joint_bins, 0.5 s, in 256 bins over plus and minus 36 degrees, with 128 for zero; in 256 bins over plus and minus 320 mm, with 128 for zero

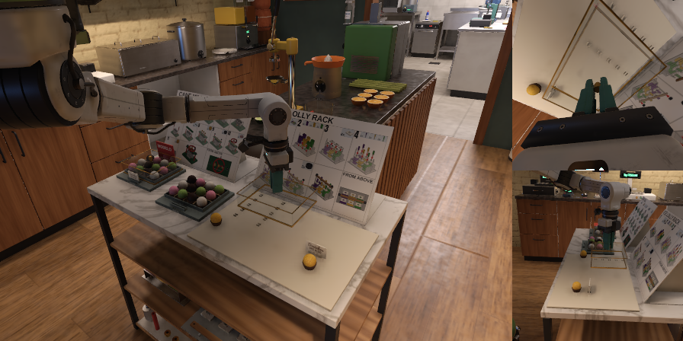R joints -53 67 89 83 -67 -87 -1, 837 60 949, 1 0 -100, 48 88 0, 13. Torso joints 548. Base. Camera 279 -555 1450, 55 69 -47, 77 -64 -4

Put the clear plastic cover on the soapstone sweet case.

66 134 137 138 123 131 174 0 128 128 128 128
